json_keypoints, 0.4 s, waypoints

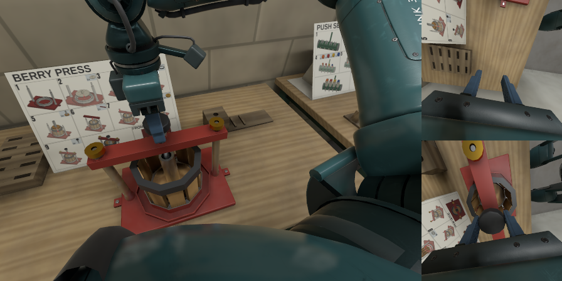R 375 -67 248, 0 0 -100, -98 20 0, 51. L 460 308 289, 1 -1 -100, -97 25 -1, 44. Base. Head -28 47. Camera 99 -38 485, 60 -32 -74, -47 -88 0
{"right": {"points": [375.2, -67.0, 368.3, 409.9, -74.0, 248.3, 340.6, -60.1, 248.2]}, "left": {"points": [459.1, 309.2, 409.0, 428.9, 316.5, 288.8, 490.5, 300.4, 289.3]}, "base": [0.0, 0.0, 0.000], "head": [-0.494, 0.826]}

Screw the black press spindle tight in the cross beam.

{"right": {"points": [375.2, -66.4, 368.7, 388.8, -91.8, 248.7, 362.3, -40.7, 248.8]}, "left": {"points": [459.1, 308.8, 408.9, 428.9, 316.0, 288.7, 490.6, 300.0, 289.1]}, "base": [0.1, 0.0, 0.000]}
